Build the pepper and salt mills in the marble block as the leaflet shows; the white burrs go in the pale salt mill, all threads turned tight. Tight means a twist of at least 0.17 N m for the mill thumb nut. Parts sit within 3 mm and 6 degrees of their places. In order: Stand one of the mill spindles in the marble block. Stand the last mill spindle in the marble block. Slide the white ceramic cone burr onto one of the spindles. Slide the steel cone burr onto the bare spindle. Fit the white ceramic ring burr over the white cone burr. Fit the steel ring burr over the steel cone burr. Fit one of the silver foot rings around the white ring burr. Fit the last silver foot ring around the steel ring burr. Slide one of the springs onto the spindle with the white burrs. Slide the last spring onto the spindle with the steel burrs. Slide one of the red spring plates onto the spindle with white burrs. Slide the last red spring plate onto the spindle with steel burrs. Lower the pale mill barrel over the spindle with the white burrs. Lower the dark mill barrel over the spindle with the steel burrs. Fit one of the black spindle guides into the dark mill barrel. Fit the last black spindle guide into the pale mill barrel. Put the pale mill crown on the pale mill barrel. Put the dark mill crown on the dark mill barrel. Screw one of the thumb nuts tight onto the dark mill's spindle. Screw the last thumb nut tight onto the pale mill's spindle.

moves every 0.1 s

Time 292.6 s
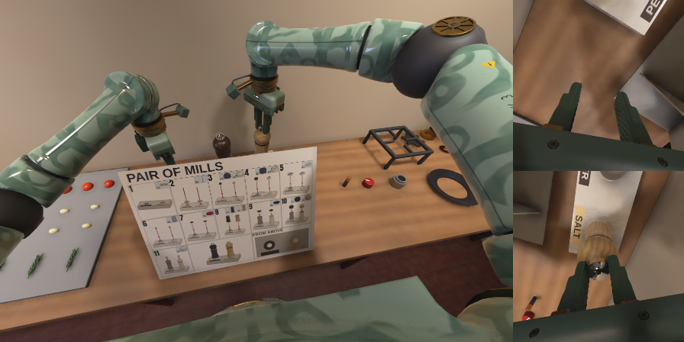C551 R503590362500600500433501574025e560526318 L435603337500600500554500416042e397568279 E491551

R500499499500517501500
R500499500500534501500e498488498
R500499500500541500500
R500498500500539500500
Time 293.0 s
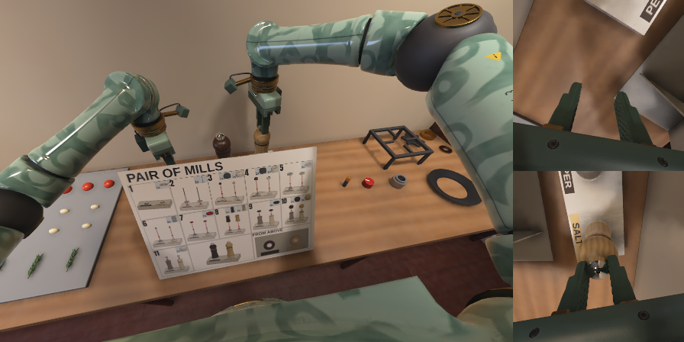C551 R503590362500600499467500594024e558522318 L435603337500600500554500416042e397568279 E491551

R500498500501524500500
R500499500501509500500
hold
hold
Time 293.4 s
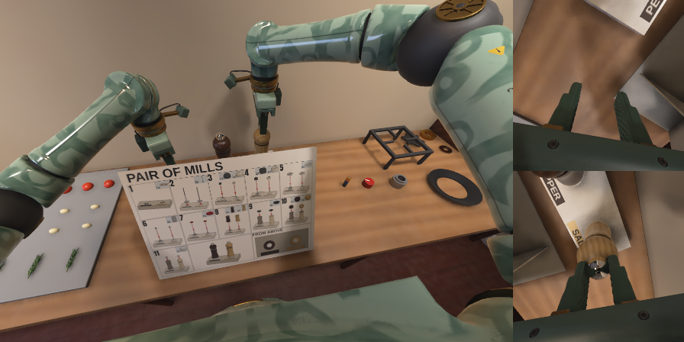C551 R503590362500600500488500599024e558521317 L435603337500600500554500416042e397568279 E491551

R500499500500500500517
hold
hold
hold
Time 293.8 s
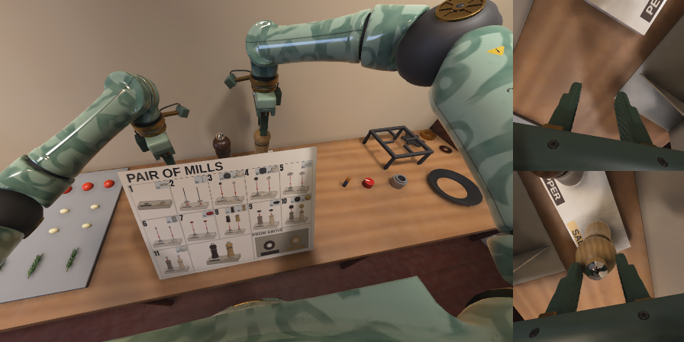C551 R503590362500600500488500599041e558521317 L435603337500600500554500416042e397568279 E491551

R500498499
R500492499
R501486499
R501479499
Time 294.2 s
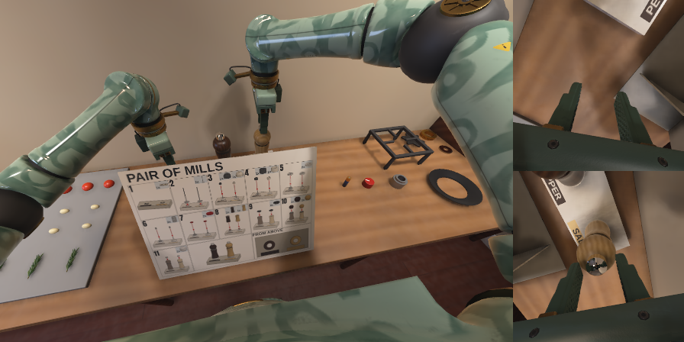C551 R503587362500600500488500599041e558519317 L435603337500600500554500416042e397568279 E491551

R503476497
R510480493
R518486487500500500500
R530488481
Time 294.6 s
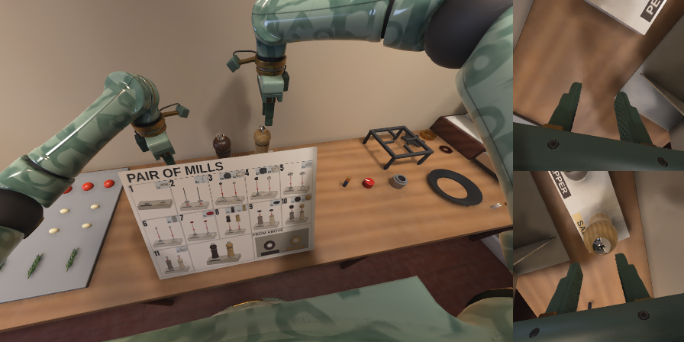C551 R507579360500600500488500599041e564513315 L436603337500600500554500416042e397568279 E491551

R539488476
R541488474
R538490475
R528493481e528490485
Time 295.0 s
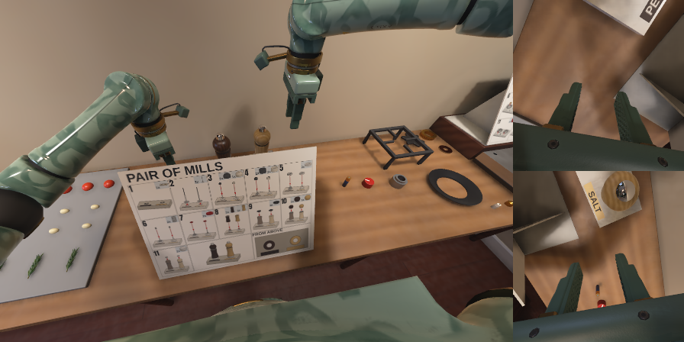C551 R524574350500600501488499599041e583508309 L435603337500600500554500416042e397568279 E491551

R518496488
R509498494
R503499498
hold
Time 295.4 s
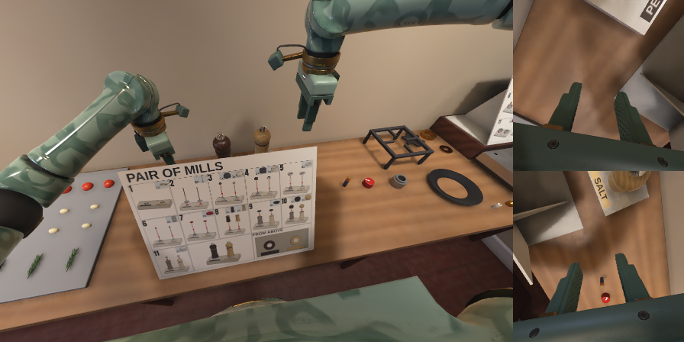C551 R529573346500600500488500599041e588506306 L435603337500600500554500416042e397567279 E491551

hold
hold
hold
hold
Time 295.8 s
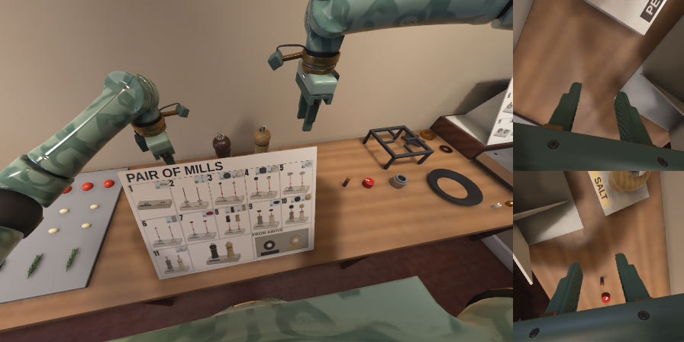C551 R529573347500600500488500599041e588506306 L435603337500600500554500416042e397567279 E491551

hold
hold
hold
hold
